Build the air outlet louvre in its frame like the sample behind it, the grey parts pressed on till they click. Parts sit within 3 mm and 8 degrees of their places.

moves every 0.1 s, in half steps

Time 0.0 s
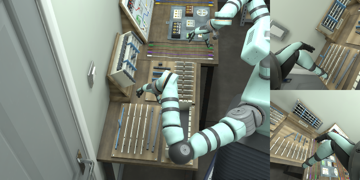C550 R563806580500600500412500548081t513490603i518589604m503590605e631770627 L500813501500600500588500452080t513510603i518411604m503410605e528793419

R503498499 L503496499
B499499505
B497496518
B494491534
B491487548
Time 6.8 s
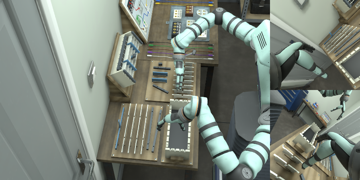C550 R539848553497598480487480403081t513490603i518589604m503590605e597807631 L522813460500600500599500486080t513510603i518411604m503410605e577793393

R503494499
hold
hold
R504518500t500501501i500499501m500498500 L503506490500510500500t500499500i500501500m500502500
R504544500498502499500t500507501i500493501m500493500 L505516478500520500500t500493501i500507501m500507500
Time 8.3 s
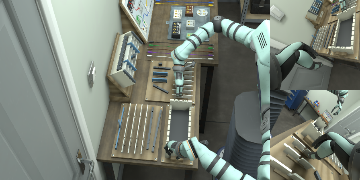C550 R539869553497598480486480403023t513521605i518557606m503557605e598819629 L523833438500600500569500428022t513478605i518444606m504444605e598801380

Rt500501500i500497500m500497500 L506508489500510500500t500496499i500505499m500502499
Rt500503500i500496500 Lt501483495i500512496m500506498
R504498502t500501500i500499500m500500501 Lt500497499i500502499m500501499
Rt502520493i499487495m500494497 Lt500502501i500497501m500499501
Rt500501500i500499500m500499500
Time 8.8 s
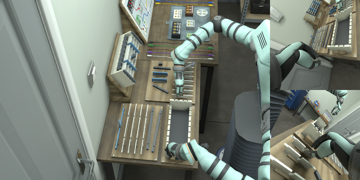C550 R539869553497598480486480403004t514533602i517548603m504552604e598819629 L524833438500600500567500426013t513473604i518448605m504446605e598802380

Rt500508498i500495499m500496499
Rt501515493i500490496m500493498
Rt499494502i501504501m500501501 L504494500
hold
hold
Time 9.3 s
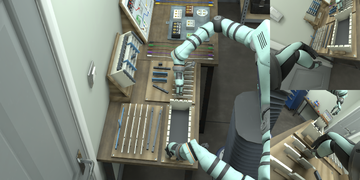C550 R539869553497598480486480403008t513530604i518551605m503551605e598819629 L524833438500600500567500426017t513476605i518446605m504445605e598801380

Ri500503501
hold
R502502501t500505500i500496500m500495500
R501510503i500496500
R501516503i500496500m500494500
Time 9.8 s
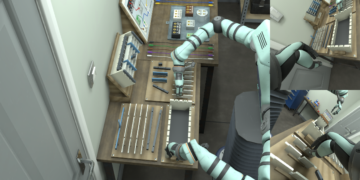C550 R539871553498598480486480403006t513531604i518549605m503548606e598819629 L524833438500600500567500426017t513476605i518446605m504445605e598801380

R502514501t500504500i500496500m500494499
R502508501t500504500i500496500m500494500
R502502501t500502500i500495500m500497500
Rt500499500i500495500m500500499
R502500501t501509497i499495498m500496498
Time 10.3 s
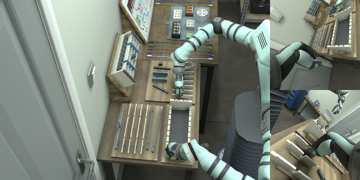C550 R539872553497598480486480403001t512532605i518545606m503545606e598821629 L524833437500600500567500426017t513476605i518446605m504445605e598801380

Rt503526488i498486493m501490495
Rt506539475i498477485m501485492
Rt507540471i499474483m501484490
Rm501483490
R503484499t507538472
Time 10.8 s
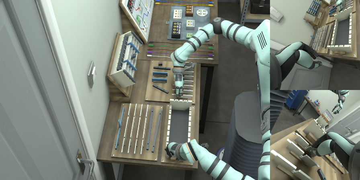C550 R539873553497598480486480403000t513536604i517544605m504544606e598821629 L524833438500600500567500426017t513476605i518446605m504445605e598801380

R503458499t507538473
R502430496
R502406492e490448506
R498408470496500503500e480454494
R493432435492500503500e465478477
